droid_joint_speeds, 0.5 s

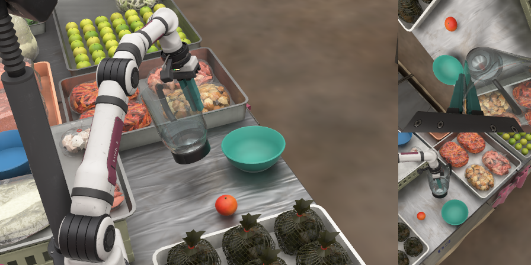R joints -59 47 53 -39 89 -16, 328 439 215, 23 -2 -97, -76 62 -19, 5. Camera 35 -783 1000, 19 80 -57, 95 -29 -10

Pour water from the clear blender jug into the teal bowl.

[0.12, 0.22, -0.54, -0.62, 0.28, -0.52, 1.00]
